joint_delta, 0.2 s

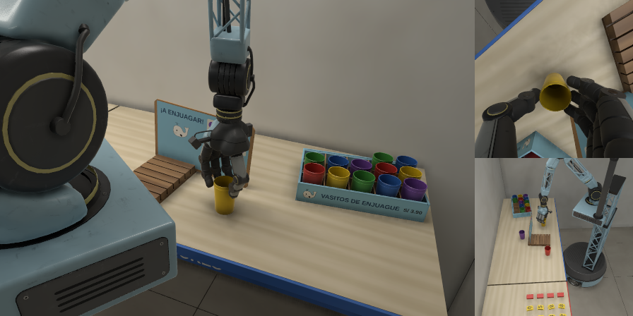R joints -26 40 4 129 -14 12 -44, 486 239 86, 0 0 -100, 5 100 0, 50, tips 0 -35 175, 30 32 178, 0 38 178, -30 32 178. Torso joints 628. Base. Camera 47 -386 584, 53 70 -49, 82 -58 5

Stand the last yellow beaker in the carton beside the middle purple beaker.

R504488504503501509499485t500506499i500499500m500490499r500498500 B500500500
